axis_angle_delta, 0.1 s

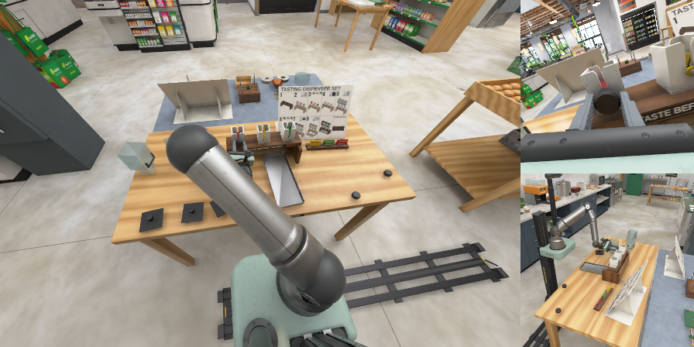R 621 140 167, 100 0 0, 0 -97 -25, 37. Base. Camera 4 138 740, 60 -10 -80, -16 -99 0

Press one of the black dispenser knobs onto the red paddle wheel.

position: 0.5 0.0 -0.1; rotation: -0.43 0.52 -0.74 0.1; gripper: 2.7
base: 0.0 0.0 0.0
